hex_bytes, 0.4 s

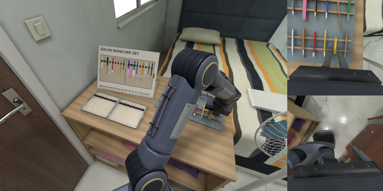R 349 338 -218, 0 100 0, 39 0 -92, 110. L 381 597 463, 13 96 26, 88 1 -47, 23. Base. Head 67 44. Camera 660, 0 70 72, 100 0 0

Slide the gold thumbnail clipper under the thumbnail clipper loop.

7FB8017FF8008008000008137FB81780080B7E7CAA800800800800800
